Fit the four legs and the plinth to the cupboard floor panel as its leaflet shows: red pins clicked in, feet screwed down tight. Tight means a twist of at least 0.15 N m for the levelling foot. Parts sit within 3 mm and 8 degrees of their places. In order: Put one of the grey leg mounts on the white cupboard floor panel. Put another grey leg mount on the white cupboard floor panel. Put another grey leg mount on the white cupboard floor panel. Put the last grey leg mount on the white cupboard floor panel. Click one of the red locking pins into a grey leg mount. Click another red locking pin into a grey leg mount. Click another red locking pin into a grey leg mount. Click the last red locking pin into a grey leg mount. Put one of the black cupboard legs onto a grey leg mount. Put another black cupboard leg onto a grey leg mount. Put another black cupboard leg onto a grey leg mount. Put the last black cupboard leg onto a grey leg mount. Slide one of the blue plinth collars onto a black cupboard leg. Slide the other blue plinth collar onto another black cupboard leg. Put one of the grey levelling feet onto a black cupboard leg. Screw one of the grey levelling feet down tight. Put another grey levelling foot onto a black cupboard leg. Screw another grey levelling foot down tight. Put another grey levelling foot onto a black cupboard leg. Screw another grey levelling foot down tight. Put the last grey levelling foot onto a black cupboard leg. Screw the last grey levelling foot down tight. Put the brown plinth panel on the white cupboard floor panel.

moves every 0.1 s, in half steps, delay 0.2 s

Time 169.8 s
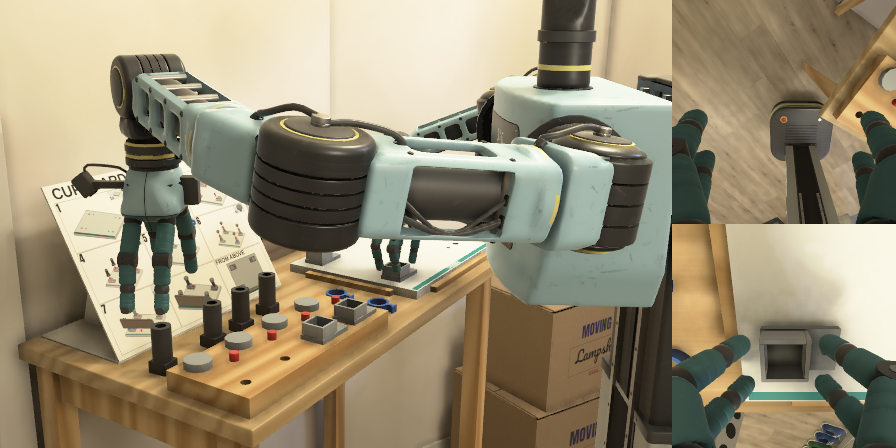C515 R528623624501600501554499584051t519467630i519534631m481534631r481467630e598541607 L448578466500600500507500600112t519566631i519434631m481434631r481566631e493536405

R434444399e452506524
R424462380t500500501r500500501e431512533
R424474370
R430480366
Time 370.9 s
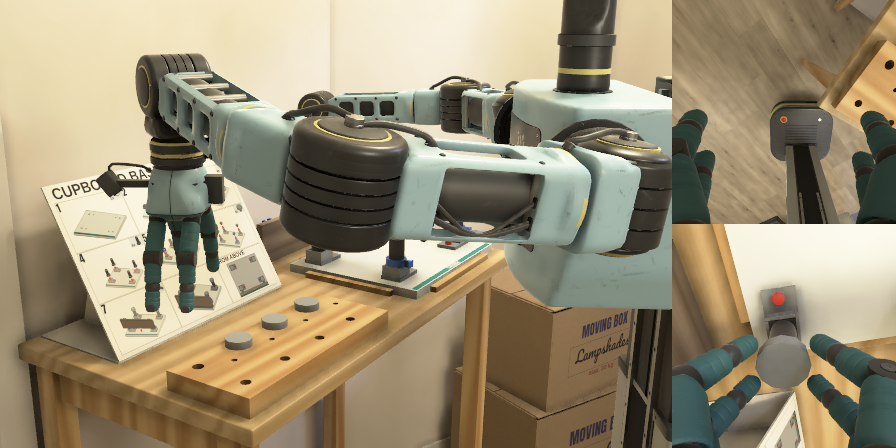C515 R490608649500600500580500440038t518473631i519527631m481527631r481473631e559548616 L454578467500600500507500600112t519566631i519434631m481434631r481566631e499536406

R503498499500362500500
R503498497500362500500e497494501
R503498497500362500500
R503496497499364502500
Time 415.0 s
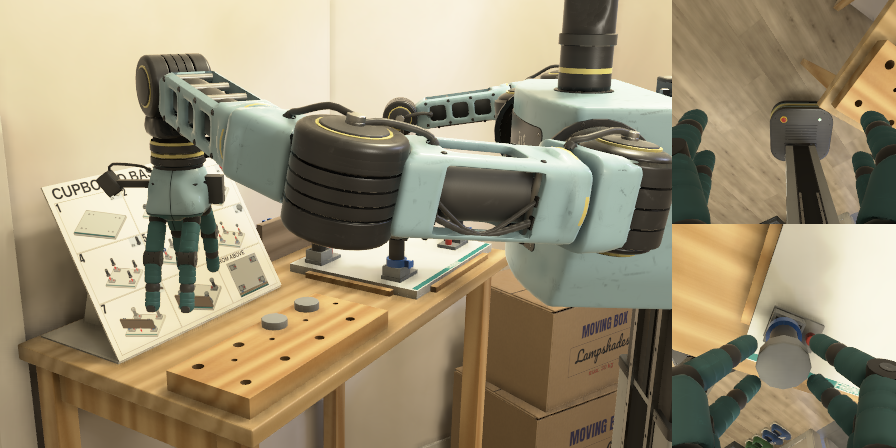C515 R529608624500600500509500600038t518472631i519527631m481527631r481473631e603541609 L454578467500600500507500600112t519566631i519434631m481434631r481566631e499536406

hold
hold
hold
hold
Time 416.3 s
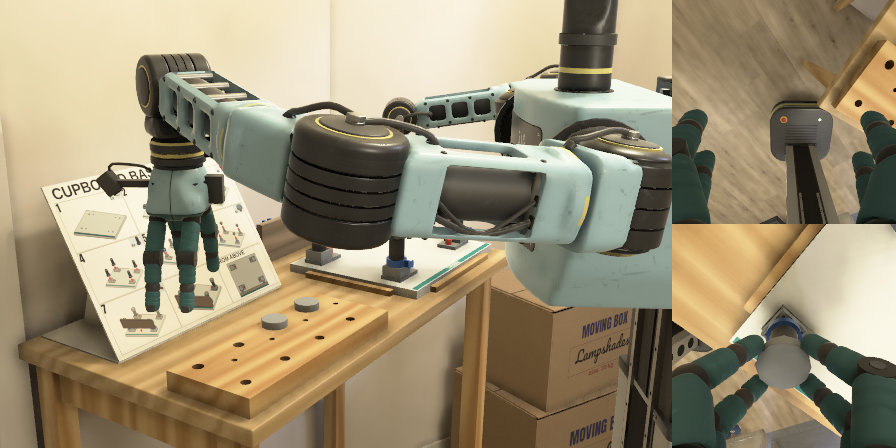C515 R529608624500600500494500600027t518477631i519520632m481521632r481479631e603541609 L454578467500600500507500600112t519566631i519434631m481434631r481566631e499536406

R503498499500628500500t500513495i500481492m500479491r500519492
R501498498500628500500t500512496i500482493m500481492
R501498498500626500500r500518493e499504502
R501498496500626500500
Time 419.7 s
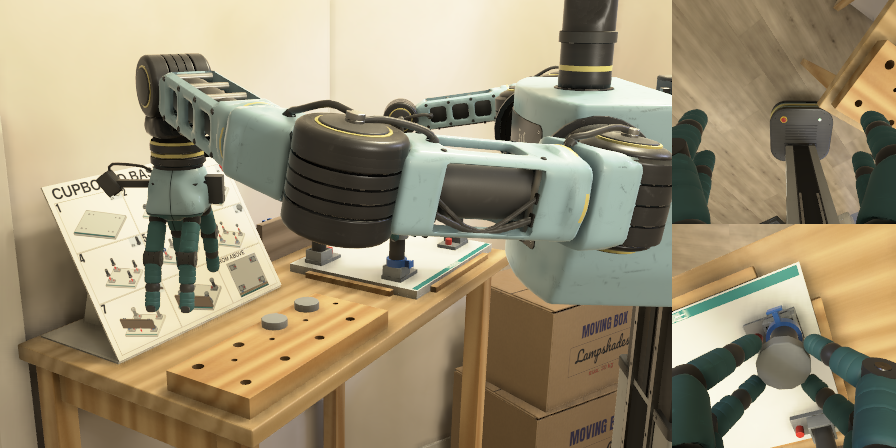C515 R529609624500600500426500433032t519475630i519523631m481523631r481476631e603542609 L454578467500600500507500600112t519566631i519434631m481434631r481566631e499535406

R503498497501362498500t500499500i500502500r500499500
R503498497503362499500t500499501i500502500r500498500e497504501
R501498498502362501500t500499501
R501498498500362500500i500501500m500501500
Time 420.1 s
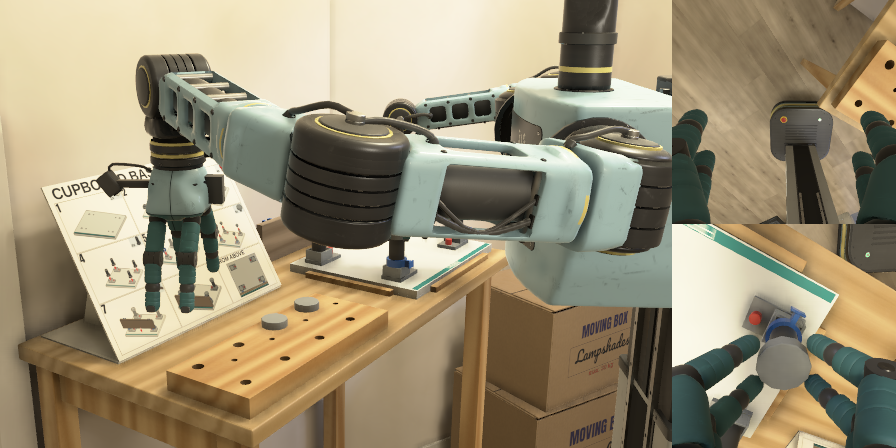C515 R529609624500600500499500400035t519474630i519525631m481525631r481475631e603542609 L454578467500600500507500600112t519566631i519434631m481434631r481566631e499536406

R501498498500362500500e495500502
R503498497500364500500
R503498499500364500500e497504501
R503498499502364501500
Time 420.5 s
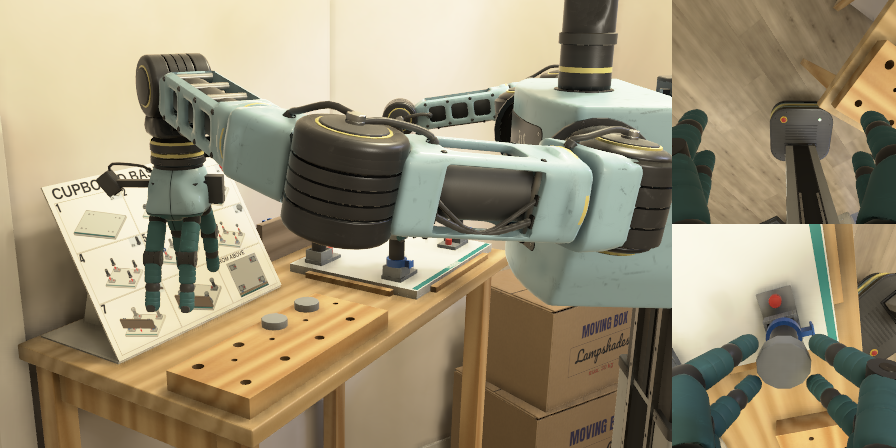C515 R529609624500600500575500433037t519473631i519527631m481527631r481473631e603541609 L454578467500600500507500600112t519566631i519434631m481434631r481566631e499536406

R503498499502362501500
R503498497500362500500e497500501
R503498497500362500500
R501498498500362500500e502504501
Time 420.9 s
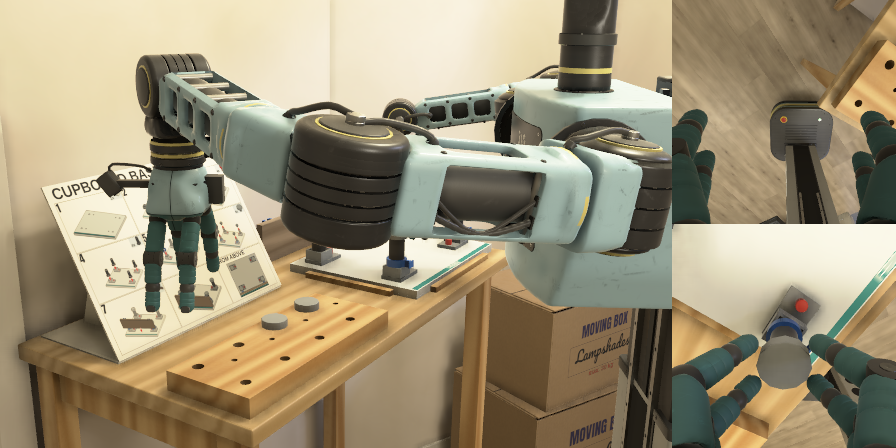C515 R529609624500600500599500511037t519473631i519527631m481527631r481473631e603541609 L454578467500600500507500600112t519566631i519434631m481434631r481566631e499536406

R503500499500364500500
R501500498500364500500
R501498498500364500500e495502502
R501498496500362500500
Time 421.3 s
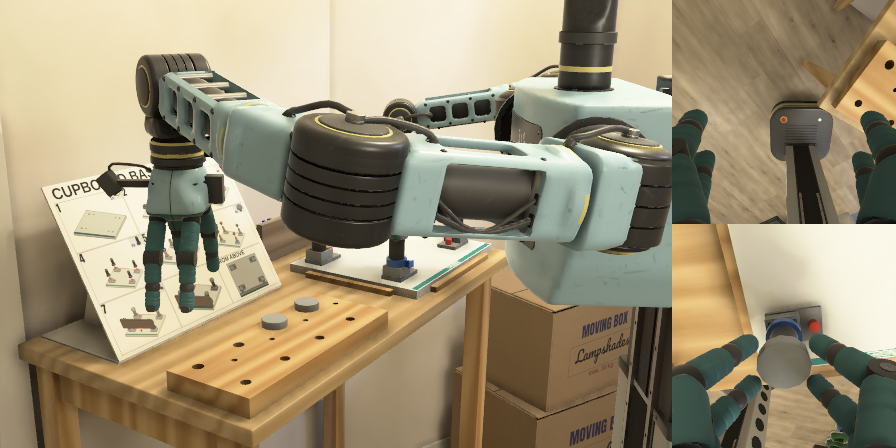C515 R529609624500600500558500582037t519473631i519527631m481527631r481473631e603541609 L454578467500600500507500600112t519566631i519434631m481434631r481566631e499535406

R503498497500370500500
R503498499500408500500
R503498499
hold
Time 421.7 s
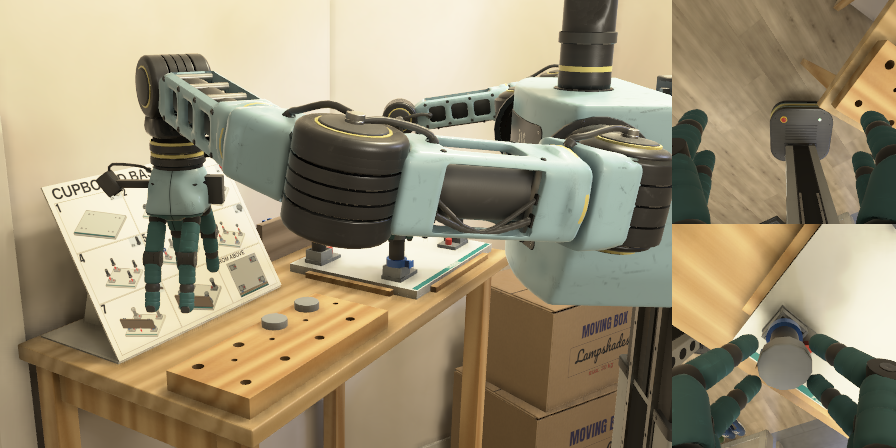C515 R529609624500600500478500598037t519473631i519527631m481527631r481473631e603541609 L454578467500600500507500600112t519566631i519434631m481434631r481566631e499536406

hold
hold
Rt500505500i500495500m500495500r500504500
R501498498500502500500
R501498498500506500500t500505500m500495500e502510501
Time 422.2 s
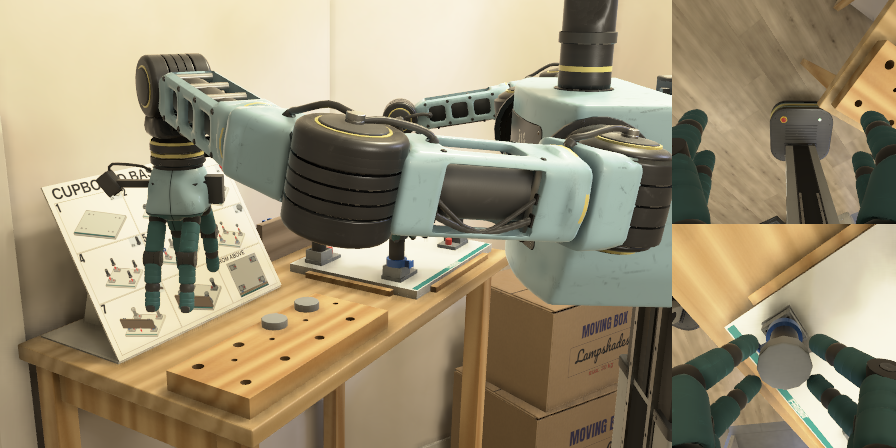C515 R529609624500600500459500591037t519473631i519527631m481527631r481473631e603541609 L454578467500600500507500600112t519566631i519434631m481434631r481566631e499536406

R503498499500516500500t500505500i500495500m500495500r500504500e497508501
R503498497500552500500t500505500i500495500m500495500r500504500
R503500497502592501500t500501500i500495500m500499500
R501500496502620501500t500503499i500497499m500495499e497502501
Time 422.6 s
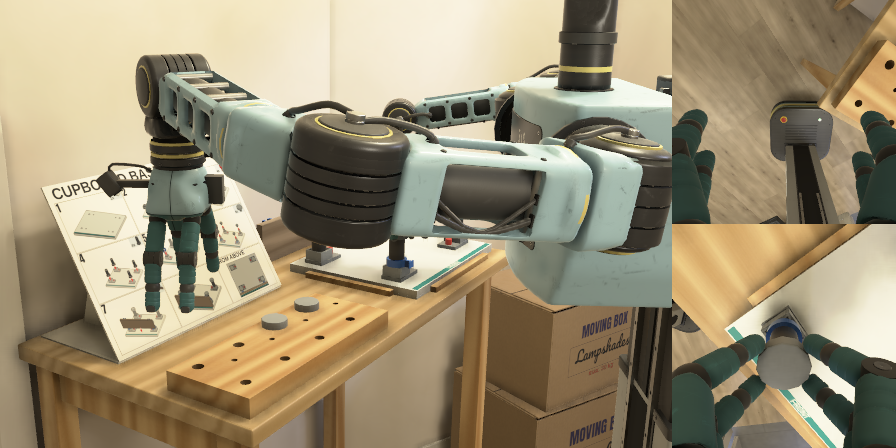C515 R529609624500600500463500593027t519479631i519522631m481522631r481477631e603542609 L454578467500600500507500600112t519566631i519434631m481434631r481566631e499536406

R503500499500630500500t500509497i500488496m500486495r500511497
R503500499499632502500t500515494i500480492m500478491r500519493
R503500499499634502500t500516494i500477491m500476490r500522492e500500500
R501498496500634500500r500521492
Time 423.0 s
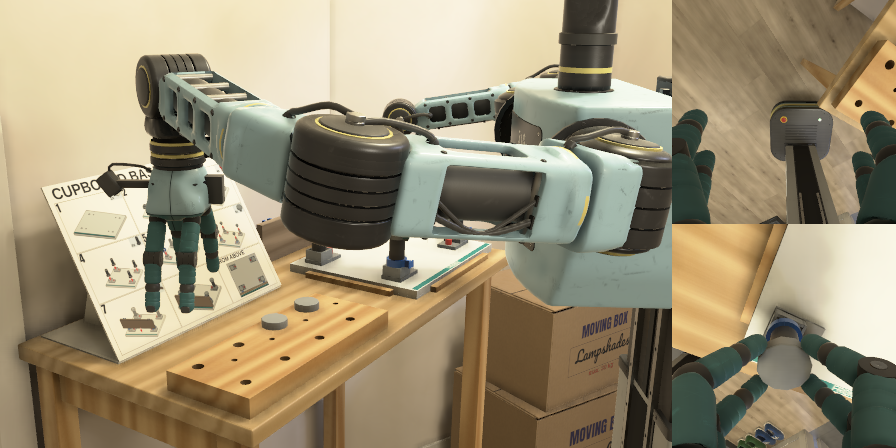C515 R529609624500600500525500597024t519480631i519520631m481521631r481479631e603541609 L454578467500600500507500600112t519566631i519434631m481434631r481566631e499536406

R501498496500632500500r500520492e495506502
R501498496500632500500t499514495i500479491
R501498496502632501500e502508501
R503498497500634500500
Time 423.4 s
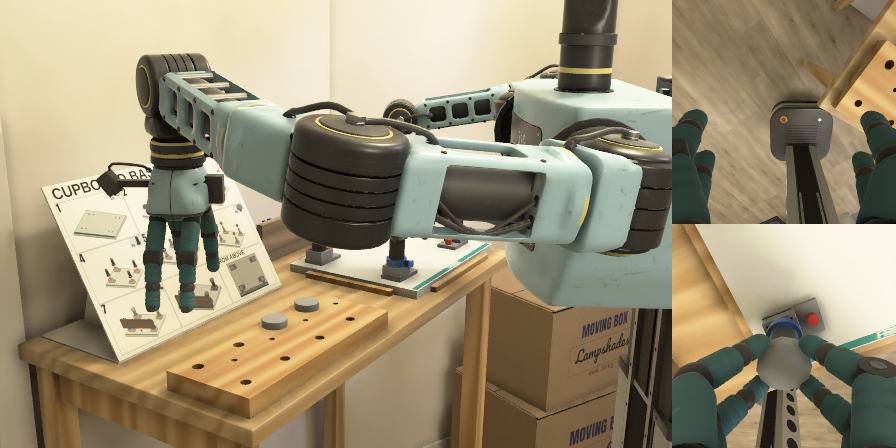C515 R529609624500600500588500548021t519482630i519519631m481519631r481481630e603541609 L454578467500600500507500600112t519566631i519434631m481434631r481566631e499536406

R503498497500632500500
R503500499500632500500e495500502
R501500498500632500500
R501498498500634500500e499508502
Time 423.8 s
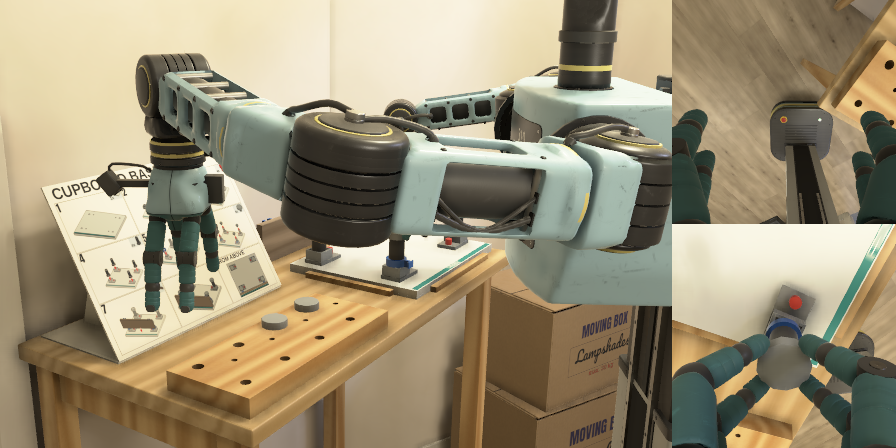C515 R529609624500600500595500469021t519482630i519519631m481519631r481481630e603542609 L454578467500600500507500600112t519566631i519434631m481434631r481566631e499535406

R501498496500634500500
R503498497500634500500
R503500497500628500500
R503498497500602500500e497500501
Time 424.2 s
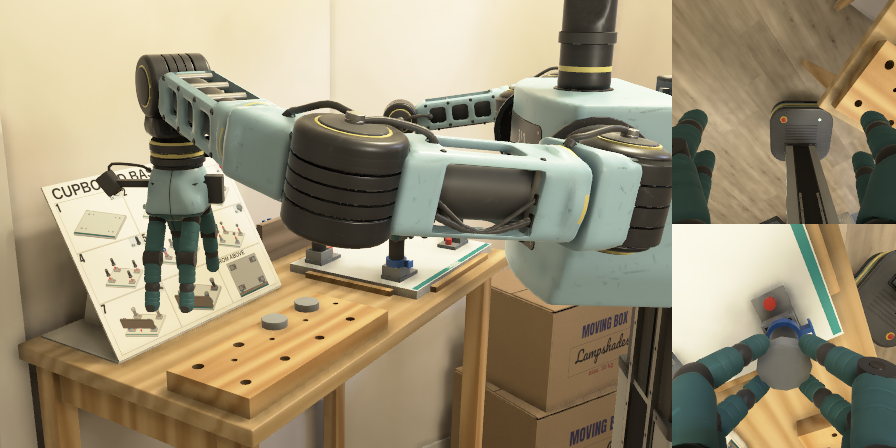C515 R529609624500600501543501410021t519482630i519519631m481519631r481481630e603542609 L454578467500600500507500600112t519566631i519434631m481434631r481566631e499535406

R501498498500572500500
R501498498500550500500
R503498499500542500500t499511496i500482493m500481493r500517494
R503498497499540502500t499509497i500485494m500485494r500513495
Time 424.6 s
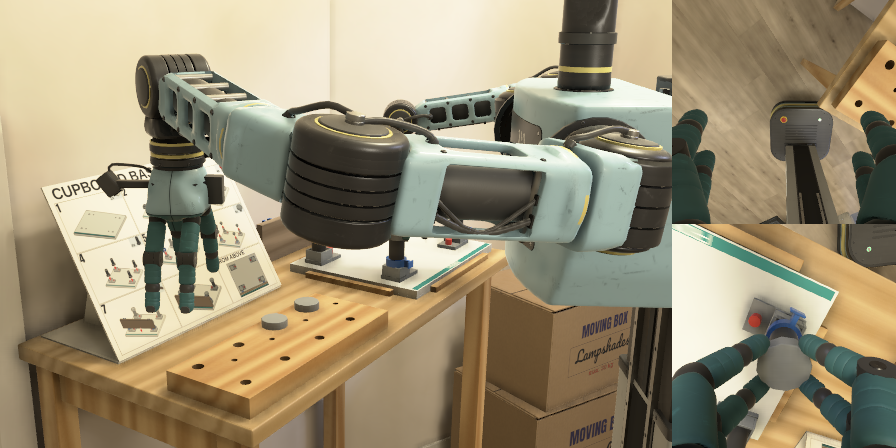C515 R529609624500600501479501402021t519482630i519519631m481519631r481481630e603542609 L454578467500600500507500600112t519566631i519434631m481434631r481566631e499536406

R503498497499540502500e500506500
R503498497500542500500i500485495
R501498498498542499500
R501498498498542499500
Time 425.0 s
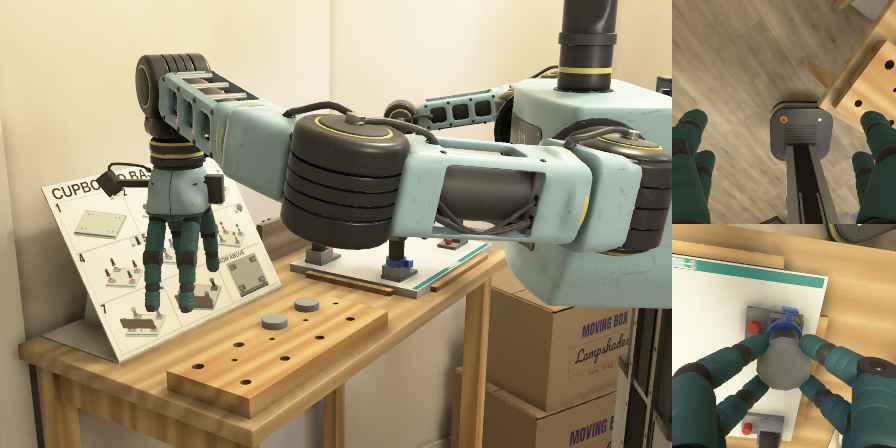C515 R529609624499600501454500411021t519481631i519519631m481520631r481480630e604542609 L454578467500600500507500600112t519566631i519434631m481434631r481566631e499536406

R501498498500540500500
R503498497500540500500
R503498497500542500500t500510497i500484494m500483494r500515495
R503498497500542500500t500512496i500482493m500481493r500517494e502508501
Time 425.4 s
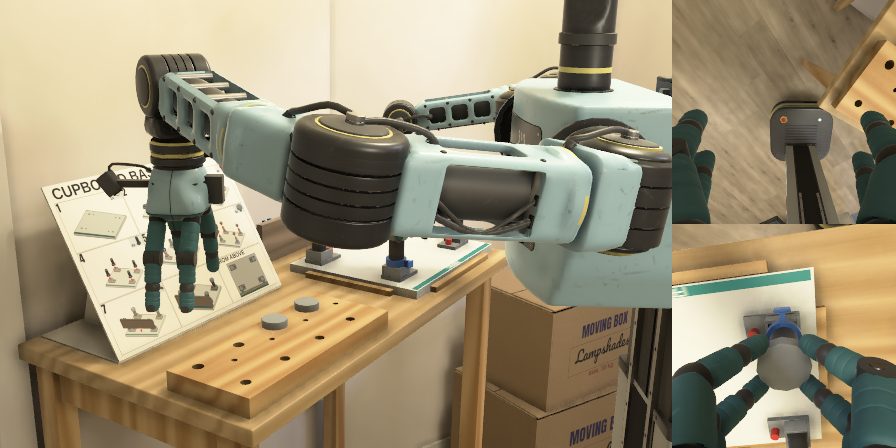C515 R529609624500600500433500426021t519481631i519519631m481520631r481480630e603542609 L454578467500600500507500600112t519566631i519434631m481434631r481566631e499536406

R503498499500542500500t500513495i500480491m500478491r500519492
R501498498500542500500t500514495i500479491m500477491r500520492
R501498498500540500500
R503498497500534500500
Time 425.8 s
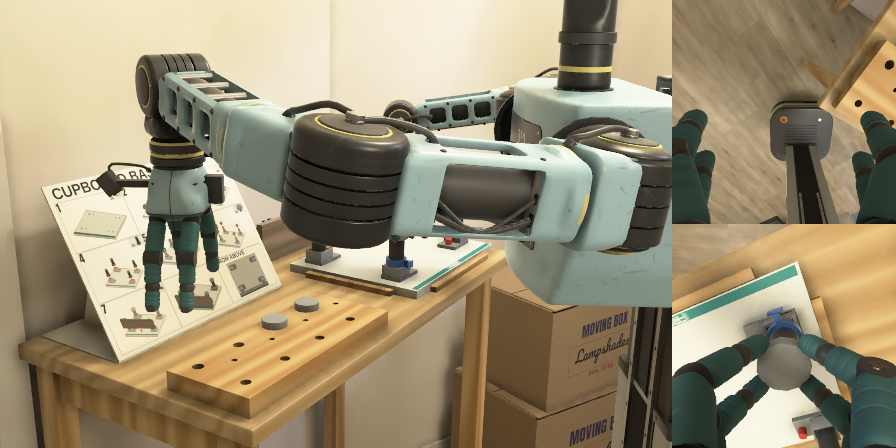C515 R529609624500600500417500444021t519481631i519519631m481520631r481480630e603543609 L454578467500600500507500600112t519566631i519434631m481434631r481566631e499535406

R503498497500524500500
R503498497500518500500
R503498499500516500500
R503498499500498500500
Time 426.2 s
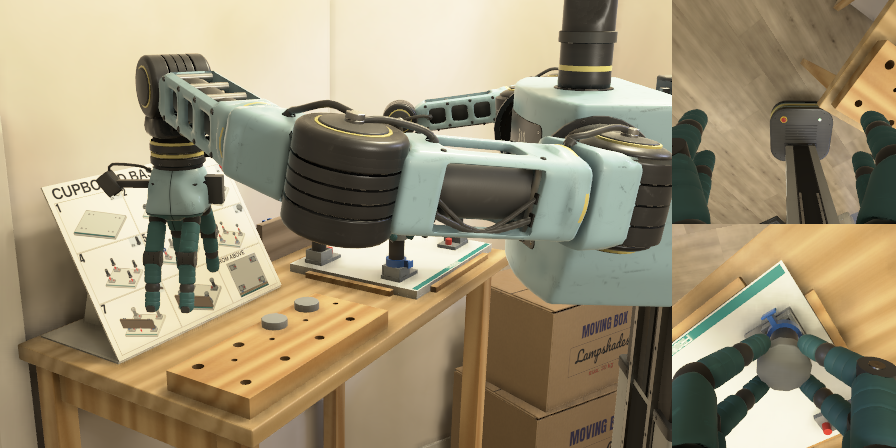C515 R529609624500600500407500462019t519483630i519518630m481520631r481480630e603543609 L454578467500600500507500600112t519566631i519434631m481434631r481566631e499535406

hold
hold
hold
hold
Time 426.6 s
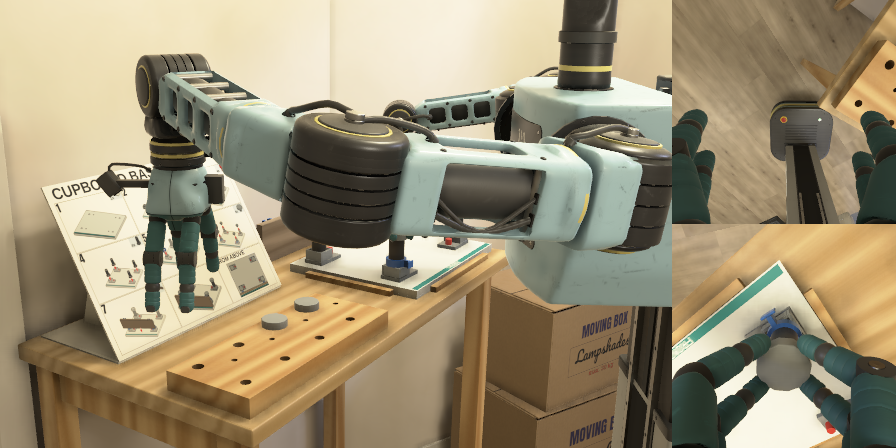C515 R529609624500600500407500463018t520483630i519518630m481520631r481480630e603542609 L454578467500600500507500600112t519566631i519434631m481434631r481566631e499535406

R501496496t499509497i501485494m501482494r501516494
Rt500503499i500495498m500494498r500505498
R503494497t500499500i500501500m500501500r500499500
Rt500497500i500503500m500503500r500497500
R503494497t500495500i500505500m500505500r500495500
R501490496t499491500i500509500m500507500r500492500
R500472496t499491500i500508500m500507500r500492500
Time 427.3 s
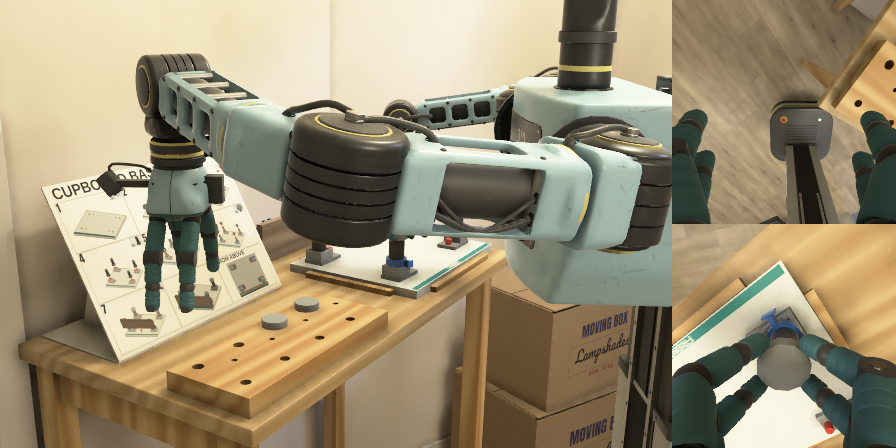C515 R529609624500600500407500463023t520481631i519520631m481522631r481478630e603542609 L454578467500600500507500600112t519566631i519434631m481434631r481566631e499535406

R495452492500496500500t499495500i500505500m500504500r500497500
R479438472500482500500m500501500
R460438448500468500500
R435454419500456500500r500501501e442506527
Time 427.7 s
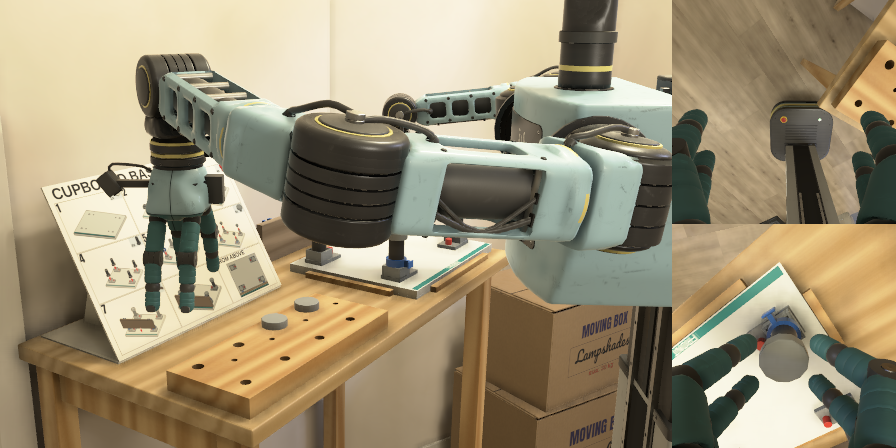C515 R528605624500600500407500463040t519472631i519528631m481529631r481471630e603542609 L454578467500600500507500600112t519566631i519434631m481434631r481566631e499535406

R419474400500448500500e414510533
R409492387500444500500
R406504384500442500500
R406510382500442500500
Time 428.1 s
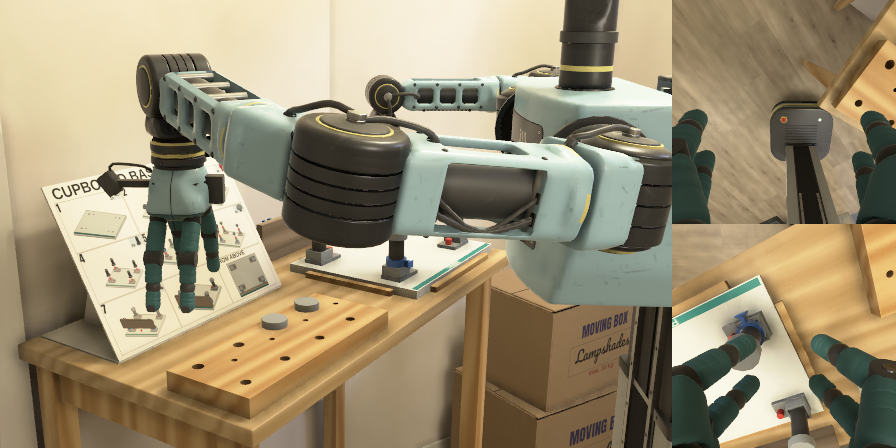C515 R518596612500600501418500442040t519472631i519528631m481529631r481472631e595543613 L454578467500600500507500600112t519566631i519434631m481434631r481566631e499535406

R406512382497442501500
R406512382497444501500
R406514382497444501500
R406520382499444502500
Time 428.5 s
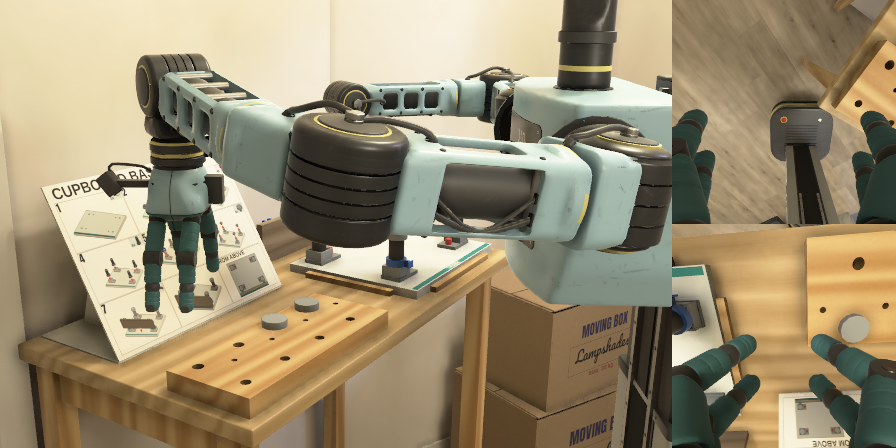C515 R501598592501600501443501418040t519472631i519528631m481529631r481472631e573544617 L454578467500600500507500600112t519566631i519434631m481434631r481566631e499535406

R409528385499442502500e361512459
R416540395499446502500e379514453
R427552407499450504500e395516449
R444564429499456504500
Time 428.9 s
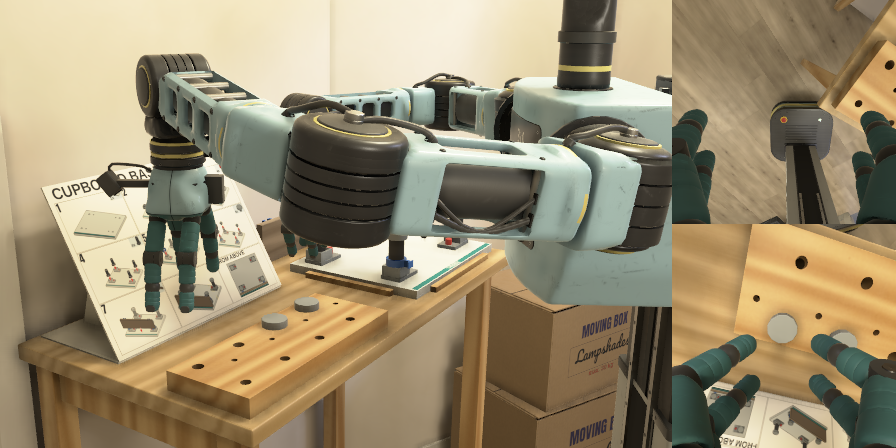C515 R484601571501600501475501403040t519472631i519528631m481529631r481472631e548546613 L454578467500600500507500600112t519566631i519434631m481434631r481566631e499535406

R463570451499462504500
R482566474499474502500
R494556489499484502500
R499536497
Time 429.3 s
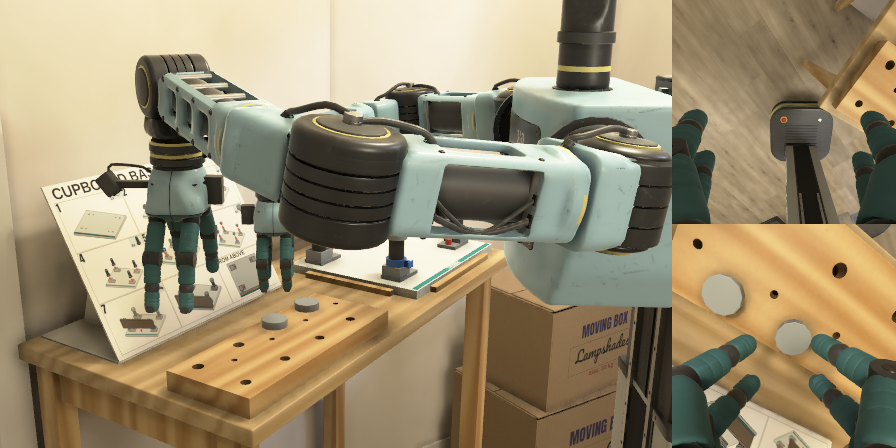C515 R473612558501600500503500400040t519472631i519528631m481529631r481472631e533550605 L454578466500600500507500600112t519566631i519434631m481434631r481566631e499535406

hold
hold
hold
hold
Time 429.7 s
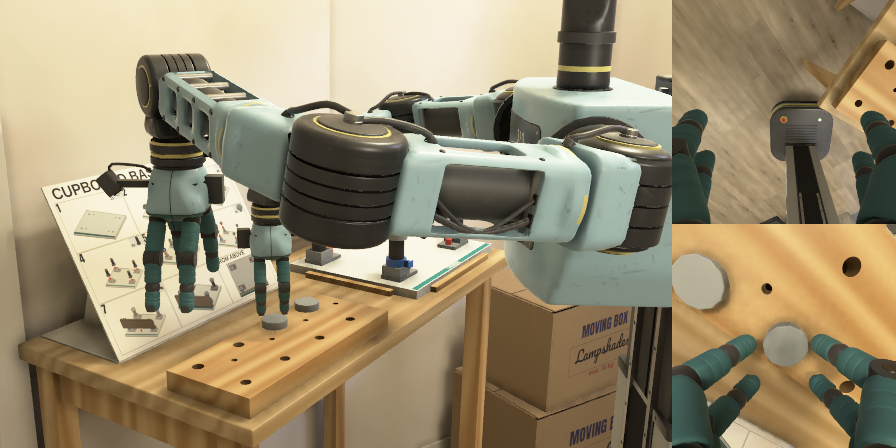C515 R472619556501600500510500401040t519472631i519528631m481529631r481472631e531552604 L454578467500600500507500600112t519566631i519434631m481434631r481566631e499535406

hold
R502500501
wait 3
R504500500500498500500
R505504498
R505506498
R505508498
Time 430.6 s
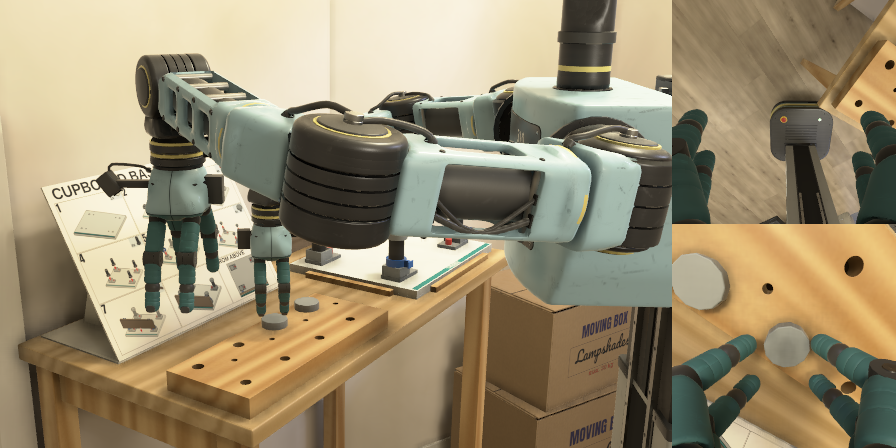C515 R472619557500600500510500401040t519472631i519528631m481529631r481472631e531552604 L454578467500600500507500600112t519566631i519434631m481434631r481566631e499535406

R505508498499498502500
R506512496
R503518497
R503524497
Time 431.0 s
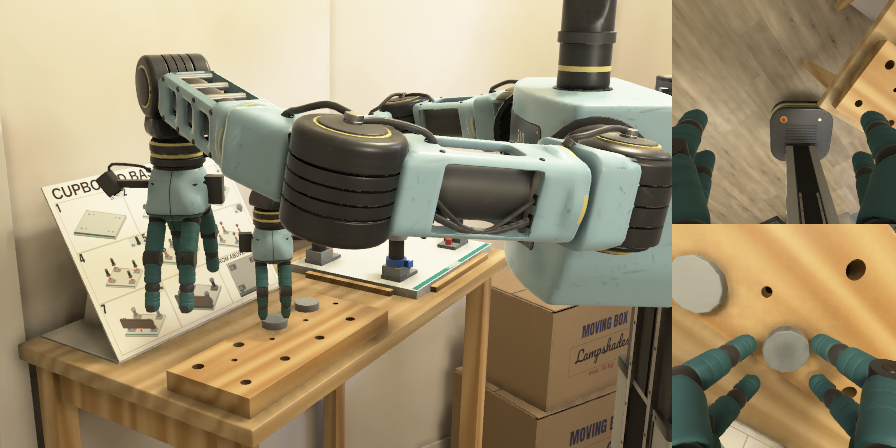C515 R473621556500600500511500401040t519472631i519528631m481529631r481472631e531553604 L454578467500600500507500600112t519566631i519434631m481434631r481566631e499535406

R503524499
R503518499
R502510501
hold
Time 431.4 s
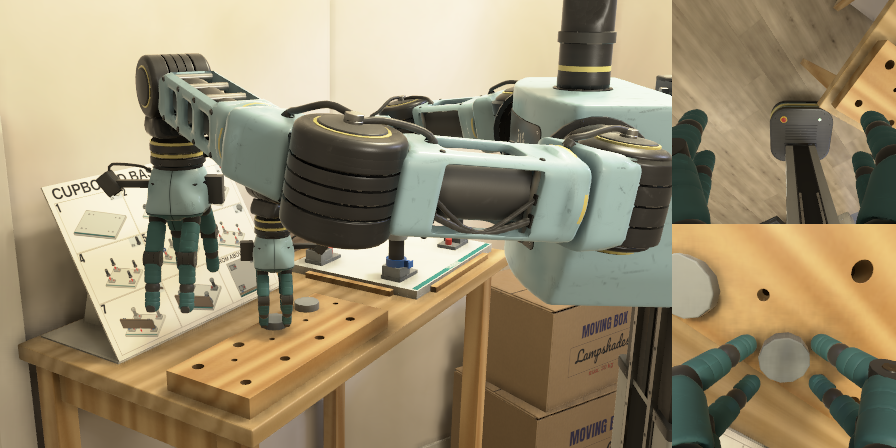C515 R473625556500600500512500401040t519472631i519528631m481529631r481472631e531554604 L454578467500600500507500600112t519566631i519434631m481434631r481566631e499535406

R503500499
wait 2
Rt500504501i500496501m500495500r500506500
hold
Rt500504500i500496500m500495500
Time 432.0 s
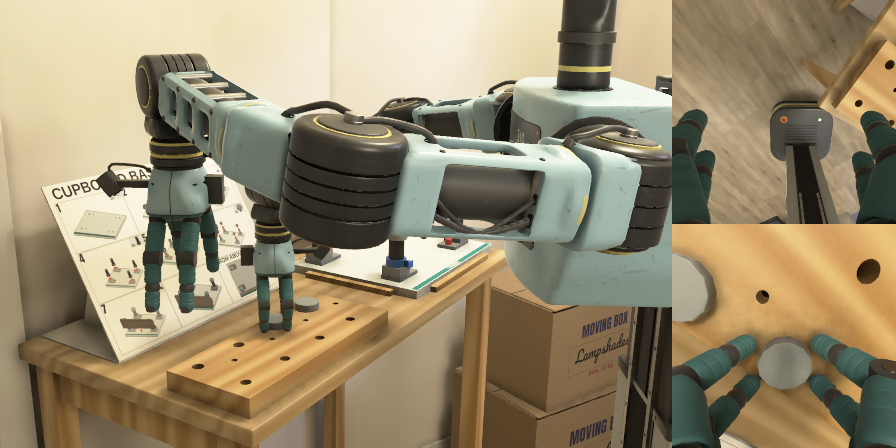C515 R473626556500600500512500401040t519472631i519528631m481529631r481472631e531555603 L454578467500600500507500600112t519566631i519434631m481434631r481566631e499535406

Rt500505500i500495500m500495500r500506500
Rt500506500i500494500m500495500r500506500
Rm500495500r500506500
Rt500501500i500499500m500499500r500502500
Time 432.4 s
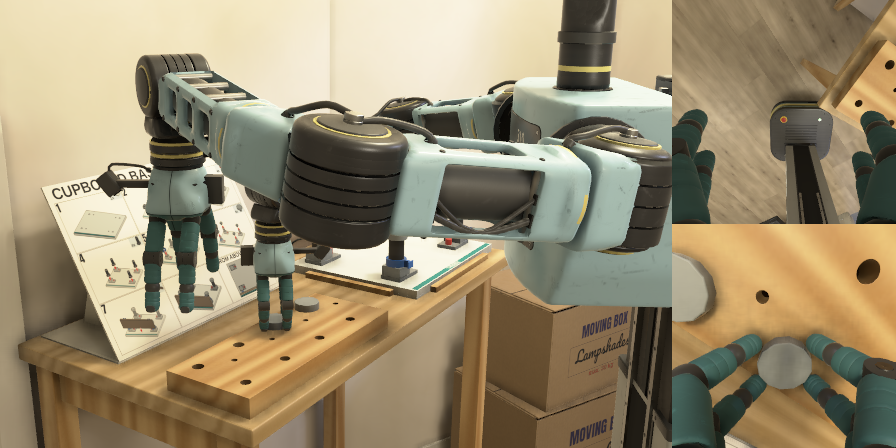C515 R473626556500600500512500401031t519477631i519524631m481523631r481478631e531555603 L454578467500600500507500600112t519566631i519434631m481434631r481566631e499535406

Rt500505498i500492497m500492497r500509497
Rt500510496i500484494m500484494r500516493
Rt500513495i500479492m500479492r500521491
R503488499m500481493
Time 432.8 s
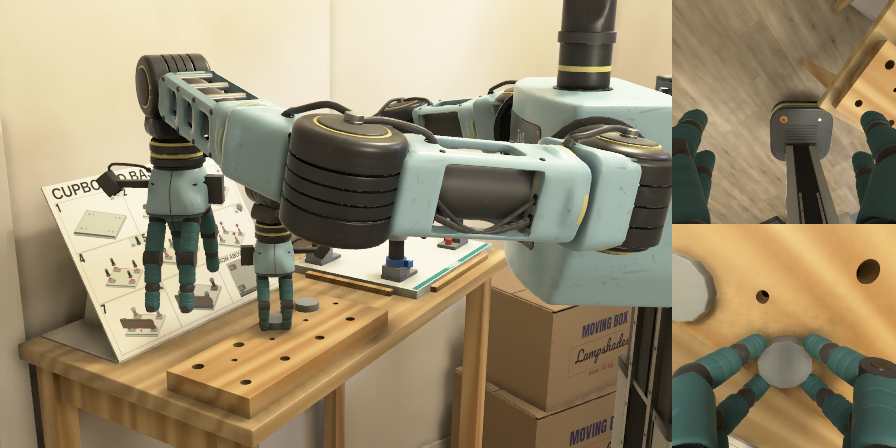C515 R473626556500600500512500401025t519480631i519521631m481521631r481481631e531555604 L454578467500600500507500600112t519566631i519434631m481434631r481566631e499535406

R503472499
R501452498m500483494
R501436498
R501424498t499509497
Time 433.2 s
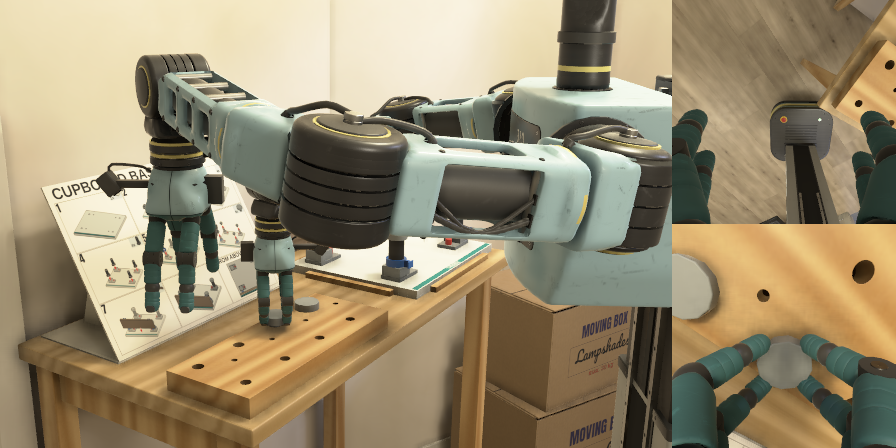C515 R473624556500600500512500401021t519482630i519520631m481518630r481482631e532554604 L454578467500600500507500600112t519566631i519434631m481434631r481566631e499535406

R503418499
R503416499
R503418499e497470501
R501424498e494470498
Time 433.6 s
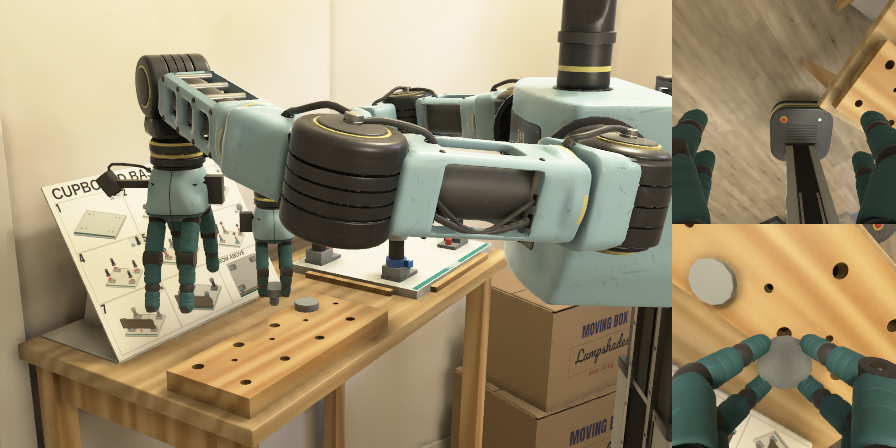C515 R473611556499600500512500401021t519483630i519520631m481518630r481482631e532551605 L454578467500600500507500600112t519566631i519434631m481434631r481566631e499535406

R503436499
R503452499
hold
hold
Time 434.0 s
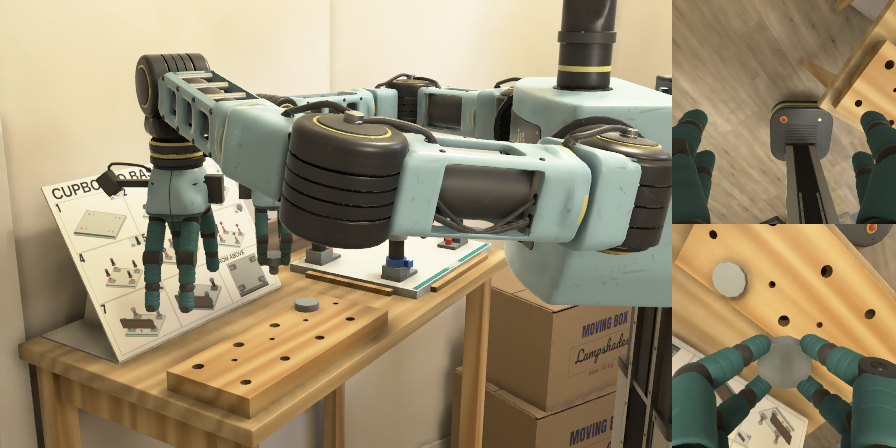C515 R473598556499600500512500401021t519483630i519520631m481518630r481482631e532546605 L454578467500600500507500600112t519566631i519434631m481434631r481566631e499535406

hold
hold
B502497497
B506489489
B512477477
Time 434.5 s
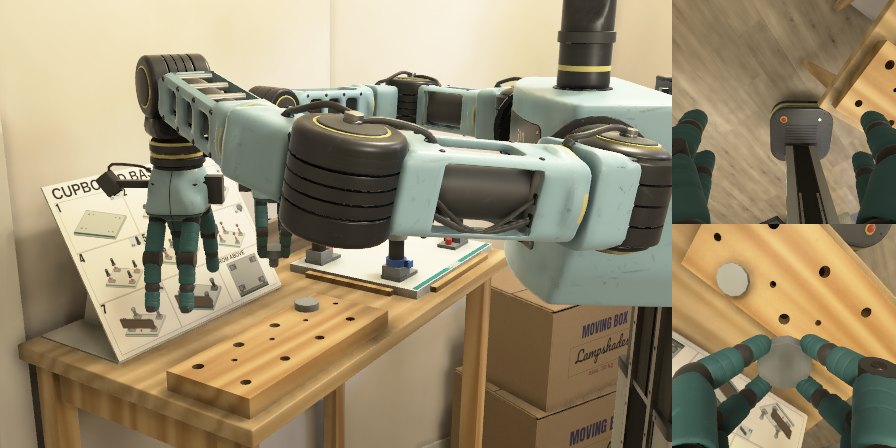C515 R473596556500600500512500401020t519483630i519520631m481517630r481482631e532545605 L454578467500600500507500600112t519566631i519434631m481434631r481566631e499535406

R499502508 B517464465
B522454455
B525447448
B527443444
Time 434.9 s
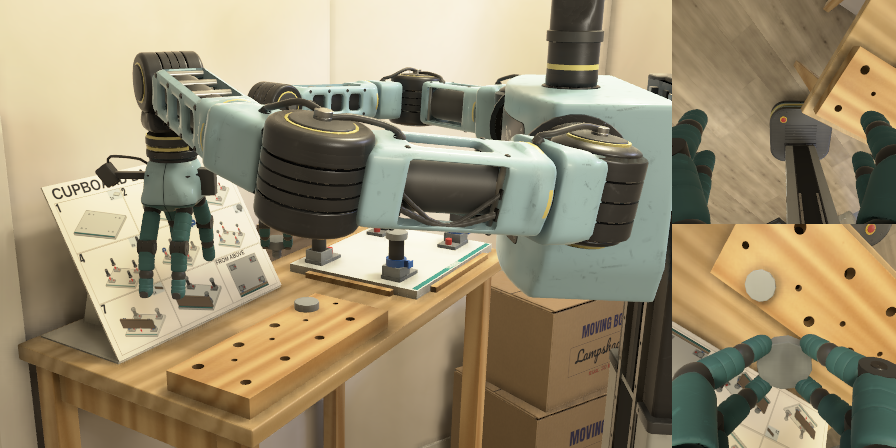C515 R474595570500600500506501400020t519484629i519520631m481516630r481482631e536545617 L449578482500600501513499599112t519566631i519434631m481434631r481566631e491535420

B526443444
B525446447
Rt500507498m500487495 B523451452
B519460460
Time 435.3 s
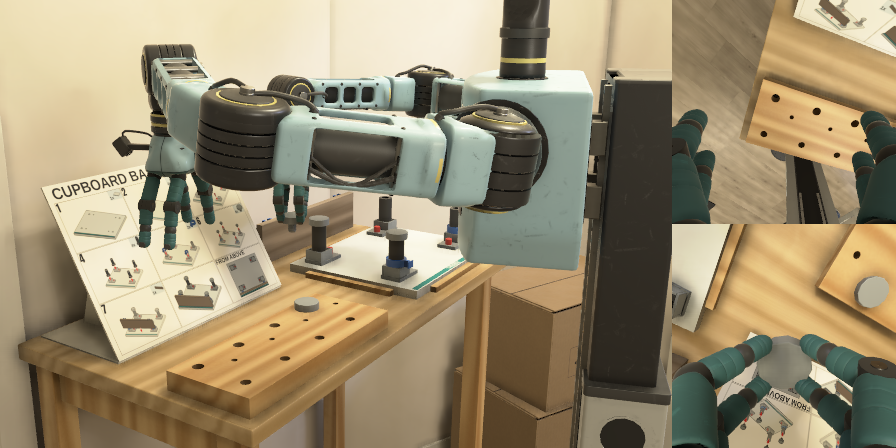C515 R479596612500600500490500401019t519484629i519520631m481516630r481482631e548545647 L441578529500600500529500596112t519566631i519434631m481434631r481566631e473535460

B514471471
B509483483
R501494487503500499500
hold
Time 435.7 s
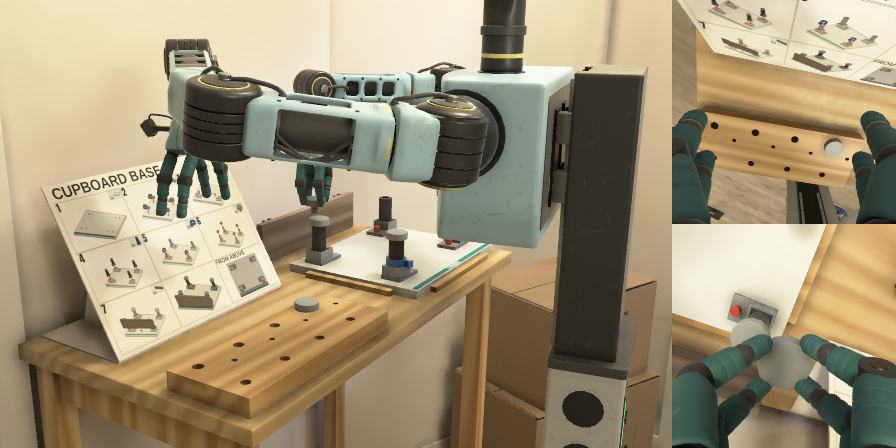C515 R489596643499600499478499402019t519484630i519520631m481516630r481482631e561545668 L441578565500600499540501592112t519566631i519434631m481434631r481566631e463535491

hold
hold
hold
hold
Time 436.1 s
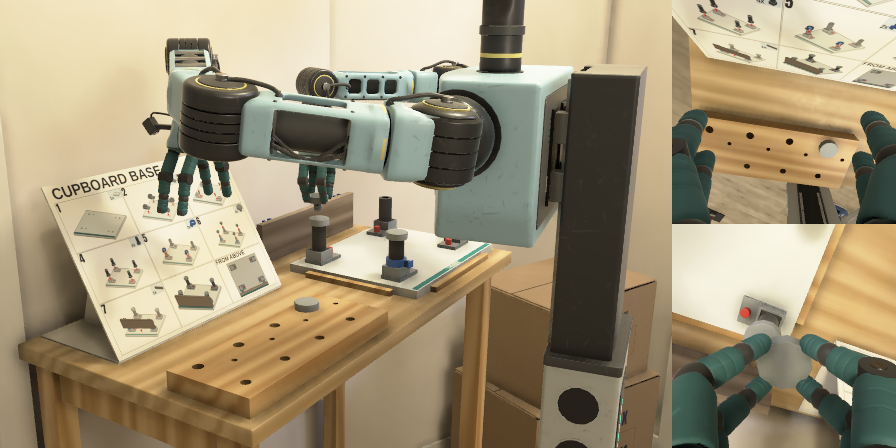C515 R489595643500600501477500403020t520483630i519520631m481517630r481482631e561544670 L441578566500600500541500591112t519566631i519434631m481434631r481566631e463535494

hold
hold
hold
hold
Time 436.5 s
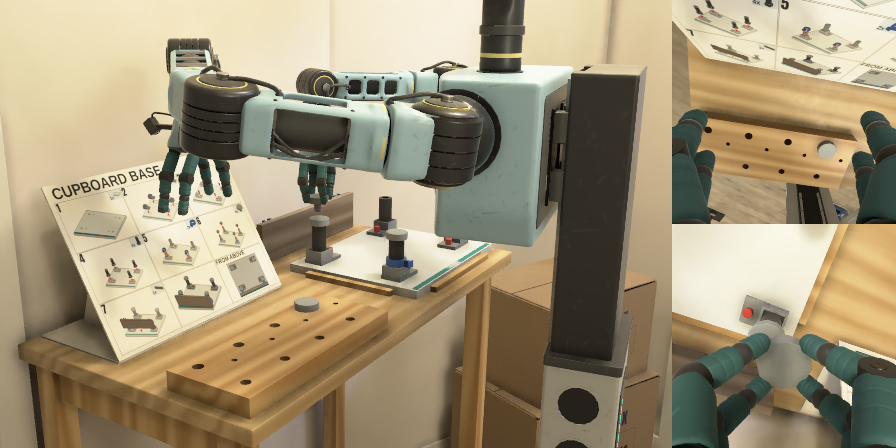C515 R489596645500600500477500403021t520482630i519519631m481518630r481482631e561545670 L441578567500600500541500591112t519566631i519434631m481434631r481566631e463535494

hold
R514496518500470500500t498509497i501481492m501484494r501519492
R527494536500438500500
R536492551500414500500
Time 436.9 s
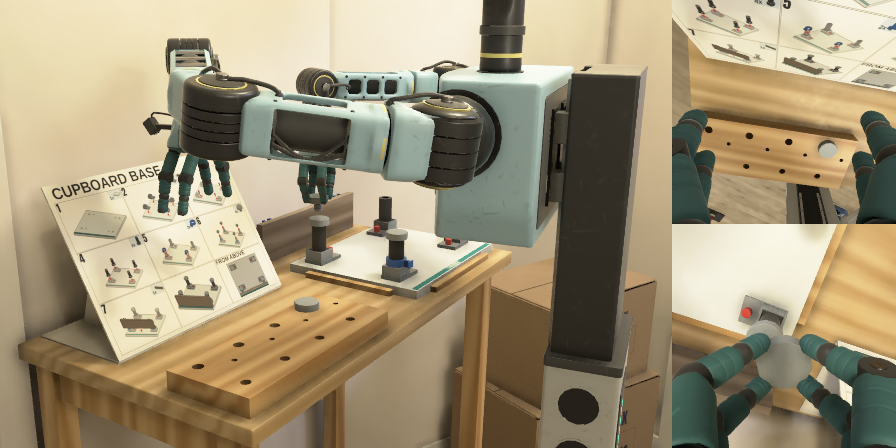C515 R489596644500600500477500403021t520482630i519519631m481518630r481482631e561545670 L441578567500600500541500591112t519566631i519434631m481434631r481566631e463535494

R540492556500406500500
R540492558500404500500i501481492m501485494r501519492
R540492558502404501500i501481492m501485494r501519492
R538492556502404501500i501481492m501484494r501519492
